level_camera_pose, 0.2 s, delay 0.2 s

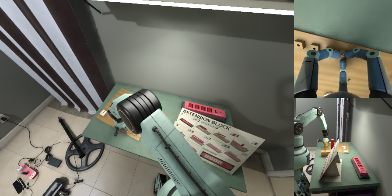R -182 785 308, 0 100 1, -75 -1 66, 15, tips 0 -15 133, 13 8 133, -13 8 133. Base. Camera 803, 0 79 61, 100 0 0
R455696327500600501425499566015t500500500i500500500m500500500 B500500500

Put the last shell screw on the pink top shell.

R455696327500600501425499566000t500506499i494497498m506496498
